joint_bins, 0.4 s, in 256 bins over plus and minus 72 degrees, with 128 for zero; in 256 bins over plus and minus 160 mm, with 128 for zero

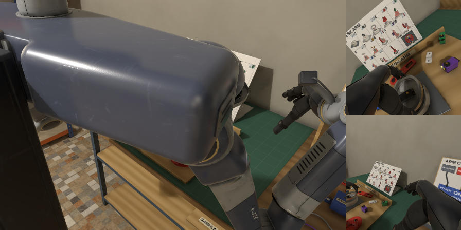R joints 72 34 -13 118 79 -106 5, 380 -332 328, 29 53 -79, 95 -3 32, 96, tips 15 -12 123, 21 106 124, 4 106 125, -13 107 122, -28 104 102. L joints 36 41 -66 88 31 -67 19, 559 101 89, -1 -8 -100, -96 29 -1, 86, tips 15 3 125, 24 -98 126, 6 -98 125, -10 -43 56, -22 -42 50. Torso joints 642. Base. Camera -221 -310 657, 76 35 -55, 43 -90 3

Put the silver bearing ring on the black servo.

128 128 128 128 128 128 128 255 128 128 128 128 128 128 128 128 128 128 128 128 128 128 128 128 127 127 126 127 129 127 188 128 128 128 128 128 128 128 128 128 128 128 128 128 128 128 128 128 128 128
